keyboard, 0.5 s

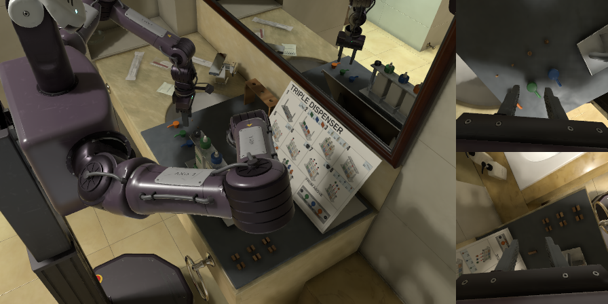R 131 850 589, 30 95 -5, -94 29 -18, 46. L -141 976 1070, 0 100 0, -15 0 -99, 42. Base. Camera 1080, 1 73 68, 100 -1 0

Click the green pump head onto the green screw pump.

L> a18 f22 w2
